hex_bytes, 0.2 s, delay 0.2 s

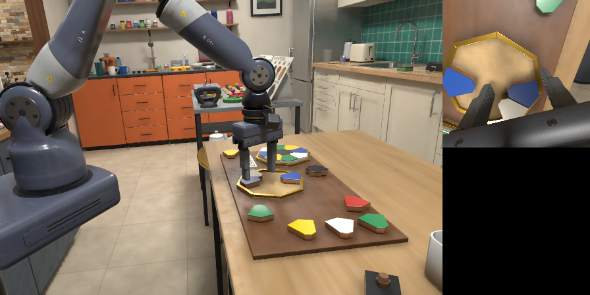R 74 283 690, 1 100 0, -85 1 -53, 65. Base. Camera 348, -2 30 95, 100 5 0

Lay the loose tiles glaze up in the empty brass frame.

A4681E7FC7E9801689695800800800
